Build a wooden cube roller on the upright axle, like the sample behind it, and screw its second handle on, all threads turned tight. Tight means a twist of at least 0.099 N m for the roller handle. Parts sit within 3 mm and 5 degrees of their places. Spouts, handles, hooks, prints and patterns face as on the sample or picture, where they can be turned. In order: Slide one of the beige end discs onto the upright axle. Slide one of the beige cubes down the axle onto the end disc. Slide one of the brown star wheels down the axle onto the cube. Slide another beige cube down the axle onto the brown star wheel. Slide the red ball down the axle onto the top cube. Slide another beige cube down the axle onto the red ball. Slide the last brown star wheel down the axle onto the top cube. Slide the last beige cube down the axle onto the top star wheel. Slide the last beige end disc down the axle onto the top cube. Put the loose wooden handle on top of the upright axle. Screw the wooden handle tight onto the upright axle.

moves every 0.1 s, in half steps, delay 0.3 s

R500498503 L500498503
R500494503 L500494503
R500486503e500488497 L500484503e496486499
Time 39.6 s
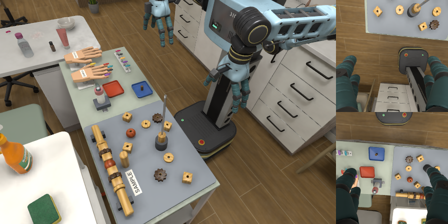C551 R498608434500600500556500417112t519434631i519566631m481566631r481434631e501566509 L553613363500600500444500583112t519566631i519434631m481434631r481566631e626560384

R502478504e498478499 L502476504e497476500
R502476504e498476499 L501476506e498474499
R501486506
hold
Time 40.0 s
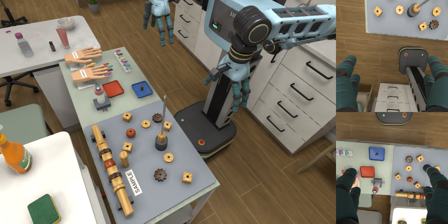C551 R498606433500600500556500417112t519434631i519566631m481566631r481434631e501564509 L553611362500600501444499583112t519566631i519434631m481434631r481566631e626559384

hold
hold
hold
hold
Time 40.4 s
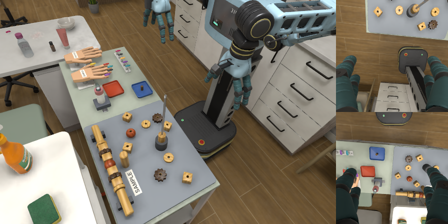C551 R498605434500600500556500417112t519434631i519566631m481566631r481434631e500562509 L553610363500600500444499583112t519566631i519434631m481434631r481566631e626557384

hold
L498498506502494504500
R500500503 L490500510506486512500
L483502517511472522500e518504503
L473502525519456533500e528504505
L463498532527440541500e537506506
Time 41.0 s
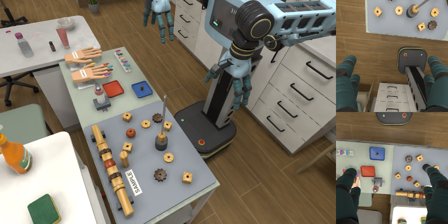C551 R498605434500600500556500417112t519434631i519566631m481566631r481434631e500562509 L552610363498600502442497581112t519566631i519434631m481434631r481566631e627557384

L451488542540426550500e547512503
L442476545556412556500e555518502
L435460547574400562500e561524504
L430444544596388562500e565534501
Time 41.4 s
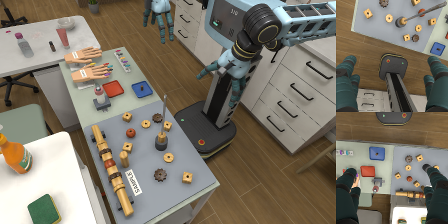C551 R498605434500600500556500417112t519434631i519566631m481566631r481434631e501563509 L545610368474596512423472557112t519566631i519434631m481434631r481566631e633558385

L433426536617382563500e568542501
L441410522643380561500
L453400504666382560500
L470404484687386557500
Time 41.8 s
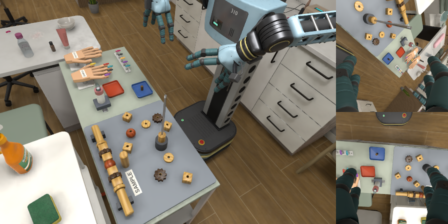C551 R498605434500600500556500417112t519434631i519566631m481566631r481434631e500563509 L533601375431569524427434481112t519566631i519434631m481434631r481566631e644563386

L488420465705394556500
L505446447719404553500
L519480438732414555500e529596476
L527518433741422556500
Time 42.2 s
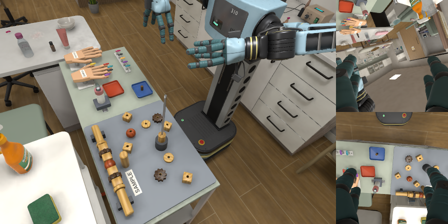C551 R498605434500600500556500417112t519434631i519566631m481566631r481434631e500563509 L526584373402518510488490401112t519566631i519434631m481434631r481566631e654572386

L523548443736432553500e493608461
L506562463719446543500e467602453
L481564492692464529500e448586449
L458554525664482517500e428570450
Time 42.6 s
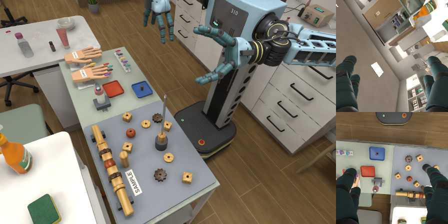C551 R498605434500600500556500417112t519434631i519566631m481566631r481434631e500563509 L530585360406503466506599491112t519566631i519434631m481434631r481566631e658588382

Re501498498 L445542554640494505500e417548452
Re503498500 L441528581618504495500e412528458
Re503500500 L445518600600510487500e412506465
L455510610583512480500e416492473
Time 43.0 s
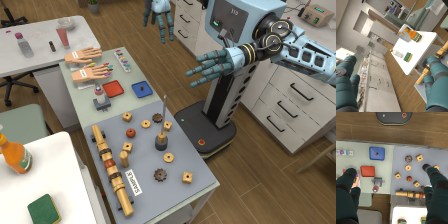C551 R498605433500600500556500417112t519434631i519566631m481566631r481434631e500562509 L524594361409526468494570571112t519566631i519434631m481434631r481566631e648601373

Re501498498 L467506606568512477500e427482478
L478502597554512475500e434478486
L487500581542510478500e448480491
L492498563530508482500e460480494
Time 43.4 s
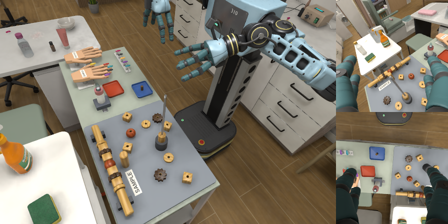C551 R498605434500600500556500417112t519434631i519566631m481566631r481434631e501562509 L516598381412548495505519598112t519566631i519434631m481434631r481566631e634601368

L496498544519506487500e473486496
L499498526e484490499
hold
hold
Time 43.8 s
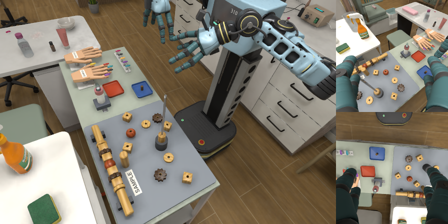C551 R498605434500600500556500417112t519434631i519566631m481566631r481434631e501562509 L514598391418556507510502600112t519566631i519434631m481434631r481566631e627598367

hold
L500498503500500500500
hold
R500500503498502499500
R498502503496508499500e490510503
R494506505492520497500
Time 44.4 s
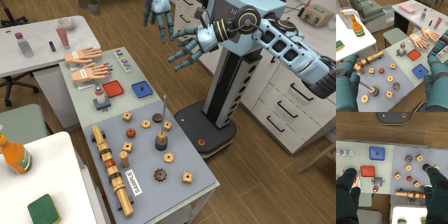C551 R498605434500600500556500417112t519434631i519566631m481566631r481434631e501562509 L514598392419557509511500599112t519566631i519434631m481434631r481566631e626597367

R488510506486536495500e471524524
R480512508480554491500e463532540
R474514509473570486500e454542551
R469514513468586483500e453550564
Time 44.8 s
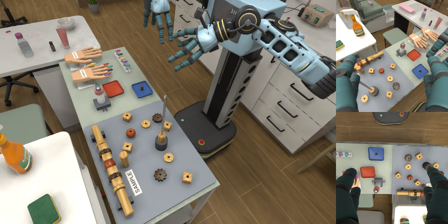C551 R497606434501600496547496412112t519434631i519566631m481566631r481434631e499564511 L514598392419557509511500599112t519566631i519434631m481434631r481566631e626597367

R465510515463598476500e452558576
R462504520459608469500e455566588
R457496526456616462500e461570597
R453490533453620455500e471574601
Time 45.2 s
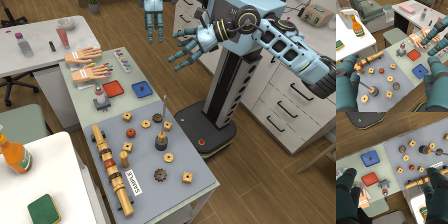C551 R492608434504597478502478403112t519434631i519566631m481566631r481434631e491571522 L514598392419557509511500599112t519566631i519434631m481434631r481566631e626597367

R451484539450620450500e482574607
R453480546449616447500e494566606
R457474551447608446500e505560604
R461472553449596447500e514554598
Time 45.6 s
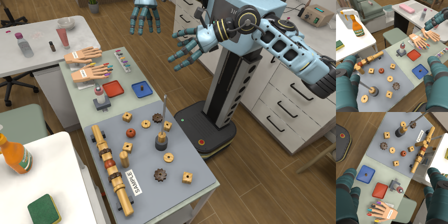C551 R484607438501586450434462435112t519434631i519566631m481566631r481434631e485583539 L514598392419557509511500599112t519566631i519434631m481434631r481566631e626597367

R468472553454584451500e520546587
R473474549458570456500e523536575
R482478543465556463500e524524560
R489482534472542471500e520518545
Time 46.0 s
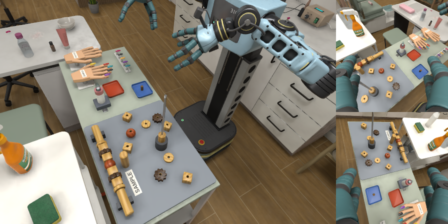C551 R477602446488569429403477495112t519434631i519566631m481566631r481434631e487593556 L514598392419557509511500599112t519566631i519434631m481434631r481566631e626597367

R493486524482528480500
R498492513490514490500
R498496506495506497500
R502500501
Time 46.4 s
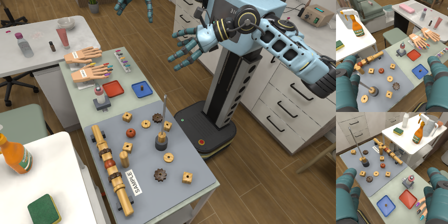C551 R474598453478559422403498525112t519434631i519566631m481566631r481434631e491597566 L514598392419557509511500599112t519566631i519434631m481434631r481566631e626597367

hold
hold
hold
hold
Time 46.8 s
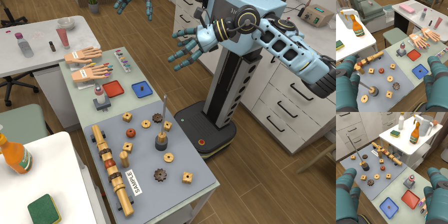C551 R473598453477557421404500528112t519434631i519566631m481566631r481434631e492597567 L514598392419558509511500599112t519566631i519434631m481434631r481566631e626597367

hold
R503498502
hold
hold
R503498502
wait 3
B501503499
B504511498
B508523496
B512535494
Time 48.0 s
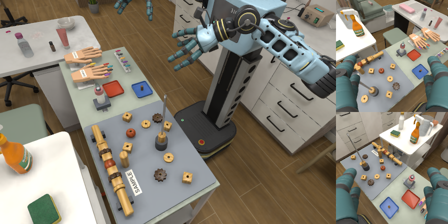C551 R474598453477557421404500528112t519434631i519566631m481566631r481434631e492597566 L514598392419558509511500599112t519566631i519434631m481434631r481566631e626597367

B515545492
B518552491
B521558490
B523562489
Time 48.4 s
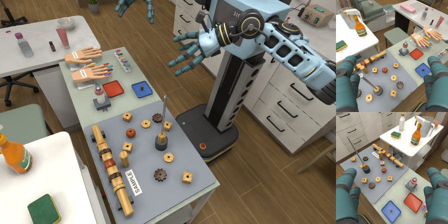C551 R476598442476557422404500529112t519434631i519566631m481566631r481434631e496597554 L516598381419558510512500599112t519566631i519434631m481434631r481566631e628597353

B523564488
B522563488
B521560489
B519555490
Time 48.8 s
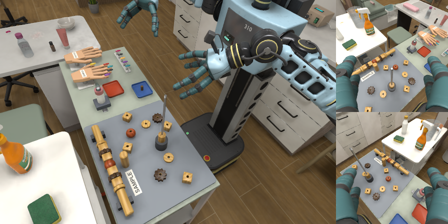C551 R481598419473557422405500532112t519434631i519566631m481566631r481434631e505597532 L519598357419558513515500599112t519566631i519434631m481434631r481566631e629597326

B517548492
B514539493
B510529495
B506517497
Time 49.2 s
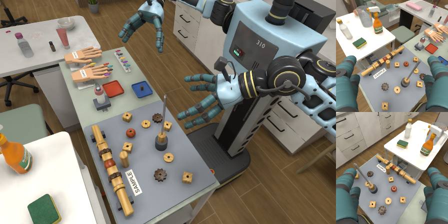C551 R486598398471557423406500535112t519434631i519566631m481566631r481434631e512597511 L521598334420557515518500598112t519566631i519434631m481434631r481566631e631597301

hold
hold
hold
hold
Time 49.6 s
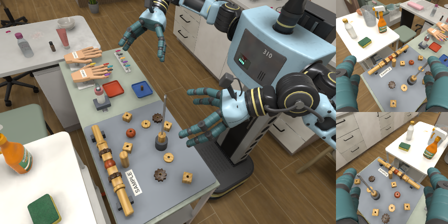C551 R487598391470557424407500536112t519434631i519566631m481566631r481434631e515597503 L522598327420557516519500598112t519566631i519434631m481434631r481566631e631597292

hold
hold
hold
hold
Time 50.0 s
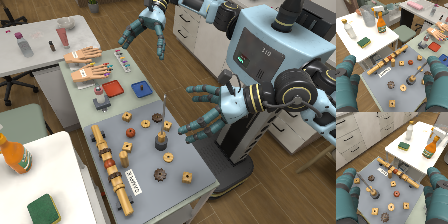C551 R487598392470557424407500536112t519434631i519566631m481566631r481434631e515597503 L522598328420558516519500598112t519566631i519434631m481434631r481566631e631597292

hold
hold
hold
R496520502504500498500t500502500i500498500m500498500r500502500 L500522503500508500500t500498500i500502500m500502500r500498500
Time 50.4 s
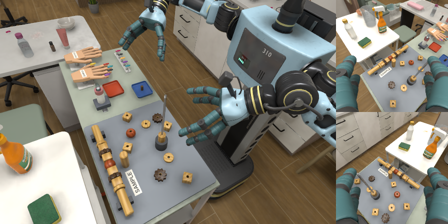C551 R487598392470557424407500536112t519434631i519566631m481566631r481434631e515597503 L522598327420558516519500598112t519566631i519434631m481434631r481566631e631597292

R489544505510500497500t500512500i500488500m500488500r500512500 L499550509500518500500t500488500i500512500m500512500r500488500
R479576510513500495500 L496586517500530500500t500488500i500512500m500512500r500488500
R473598511516502494500t500511500i500489500m500489500r500511500 L493610520500540500500t500489500i500511500m500511500r500489500
R469614513516502494500t500511499i500490499m500490499r500510499 L493626524500546500500t500489500i500511500m500511500r500489500
R469622513515502496500t500511500i500489500m500489500r500511500 L492630526500548500500t500489500i500511500m500511500r500489500
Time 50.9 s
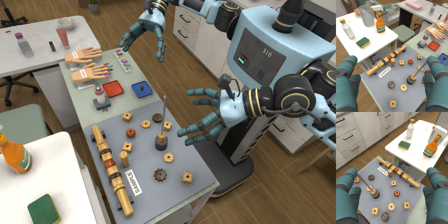C551 R486602392471560425407500536102t519441632i519560632m481560632r481440632e514598503 L521603328421558521525500597102t519559632i519440632m481440632r481560632e632599292

R469624513511502495500t500511500i500489500m500489500r500511500 L491630528500546500500t500489500i500511500m500511500r500489500
R469624513507502497500t500512500i500488500m500488500r500512500 L491630530500546500500t500491500i500511500m500511500r500489500
R469624513t500510500i500489500m500489500r500511500e504524505 L491630530500548500500t500496500i500504500m500504500r500496500e458548505
R469624513502502501500t500505500i500496500m500496500r500504500 L490628532500548500500t500497500i500504500m500504500r500496500e448552508
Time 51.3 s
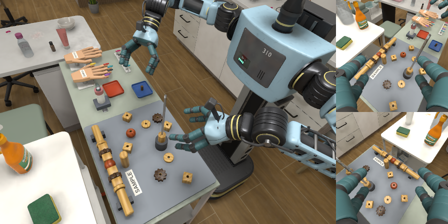C551 R480622394473567431407500537076t519455631i519547631m481547631r481453631e515603504 L520624333429558541550500587076t519545631i519453632m481453632r481547632e632607292

R470624511499502502500t500503500i500495500m500495500r500505500 L489626534499548502500t500497499i500505499m500505499r500495499e440554512
R473626511496502502500t500503499i500495499m500495499r500505499 L489626536499548502500t500488499i500517498m500517498r500483498e434560517
R473626511492502504500t500511498i500484497m500484497r500516497 L491626538499548502500t500495499i500506499m500506499r500494499e427562524
R473626511489502505500t500504499i500494499m500494499r500506499 L490626539498548499500t500503500i500497500m500497500r500503500
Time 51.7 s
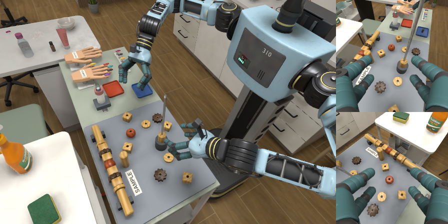C551 R474646396473569433407500538055t519465631i519537631m481537631r481463631e516607505 L518649339445557561574499567061t519538631i519461631m481461631r481539631e624615293

R473624511485502507500t500497501i500502501m500502501r500498501 L490624539498548499500
R474618509485504507500 L490618539499546502500
R480602508485504507500t500496501i500505501m500505501r500495501 L490600535499538502500
R485576504488502506500 L495576528499528502500i500499500m500499500r500501500
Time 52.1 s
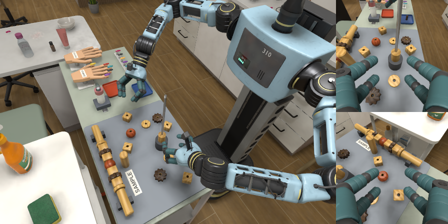C551 R469668397471564429408500539041t519471630i519528630m481528630r481472630e516614504 L516671346465557574590499543055t519536631i519465631m481465631r481535631e611626298

R492544504 L497544518498518499500
L501520508
R502504501
hold
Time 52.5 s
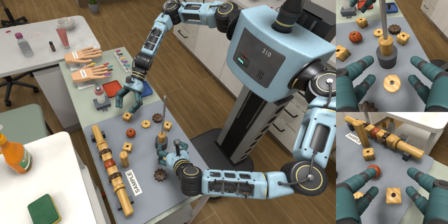C551 R465682398468558425408500540050t519467631i519533631m481533631r481467631e516620502 L515685351480557580597500525059t519538631i519463631m481463631r481537631e600634306

hold
hold
hold
hold
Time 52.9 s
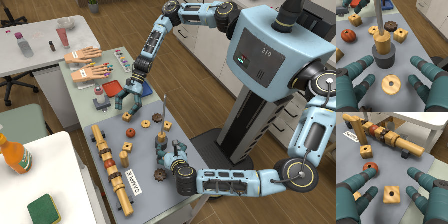C551 R465683398467558425408500540050t519467631i519533631m481533631r481467631e516620501 L515686351481557580597499524059t519538631i519463631m481463631r481537631e600634306

R501498498 L503496500
hold
R501498498
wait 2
L503520500500498503500
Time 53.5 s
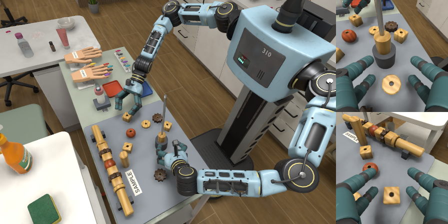C551 R465683398467558425408500540050t519467631i519533631m481533631r481467631e516620501 L515686351481557580597500524059t519538631i519463631m481463631r481537631e600634306

L502538501
L502554501
R503498500 L502552501e485516519
L502538501
L503520500
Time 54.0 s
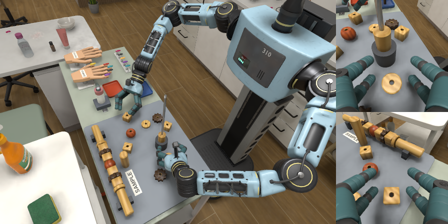C551 R465683398467558425408500540050t519467631i519533631m481533631r481467631e516620501 L515691351480557580597500524059t519538631i519463631m481463631r481537631e599636308

hold
hold
Lt500494500i500506500m500506500r500494500
Lt500497500i500505500m500505500r500495500
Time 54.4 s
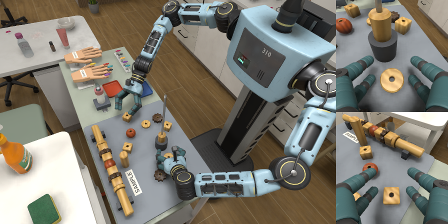C551 R465683398467558425408500540050t519467631i519533631m481533631r481467631e516620501 L515696351480557580597500524059t519538631i519463631m481463631r481537631e598637309

Lt500486498i500522496m500522496r500478496
Lt500495500i500505500m500505500r500495500
Lt500495501i500504501m500504501r500496501
Lt500494500i500509499m500512498r500488498
Lt500483495i500526491m500529490r500471490
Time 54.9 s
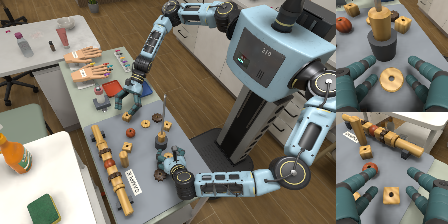C551 R465683398467558425408500540050t519467631i519533631m481533631r481467631e516620501 L515696351480557580597501525035t519527630i519476630m481472630r481528630e598637309

L502500501t500501500i500498500m500501500r500499500
Lt500506501i500490502
Lr500499500
Lt500503501m500502500
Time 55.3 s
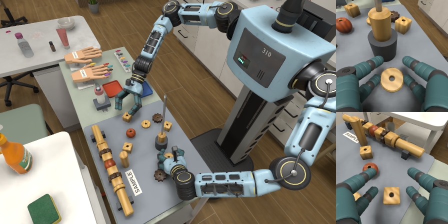C551 R465683398467558425408500540050t519467631i519533631m481533631r481467631e516620501 L515696351480557580597501525013t519518628i519488627m481473631r481527631e598637309

L503496500
L503490500m500503500r500497500
L506472499500498500500
L507452497498494499500
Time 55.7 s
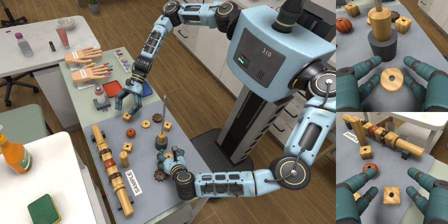C551 R465683398467558425408500540050t519467631i519533631m481533631r481467631e516620501 L515696351480557580597501525036t519527631i519474631m481472631r481528631e598637309

L515422493496486499500m500504499r500496499
L521398490494478498500
L526380491496470499500r500495499
L525374496497466498500m500504499e568434452
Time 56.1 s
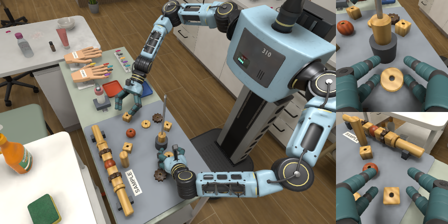C551 R465683398467558425408500540050t519467631i519533631m481533631r481467631e516620501 L515691351478558579596500527036t519527631i519474631m481472632r481528632e602634306

L520370499498464499500m500505499
L514370505498466499500r500495499
L510372510500466500500
L507372515503466500500m500505499r500494499
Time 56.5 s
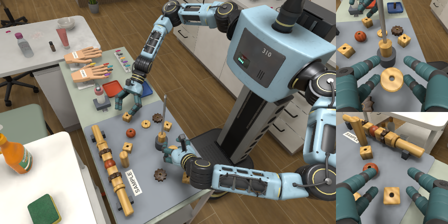C551 R465683398467558425408500540050t519467631i519533631m481533631r481467631e516620501 L518671349465561571590501543036t519526631i519474631m481472631r481528631e614624297

L505372518503466500500
L500372522504466501500m500506499e512444489
L494374525503466502500r500494499e500446493
L491376530505466503500
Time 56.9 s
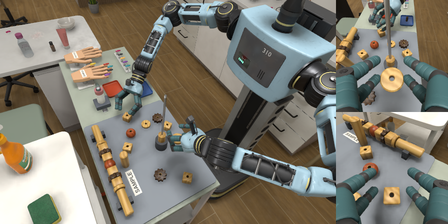C551 R465683398467558425408500540050t519467631i519533631m481533631r481467631e516620501 L520649350451562562579501561036t519526631i519474631m481472631r481528631e620614293

L489378536504466505500r500493499
L486384537505468506500m500507499
L489404534505474506500
L491426528505480503500
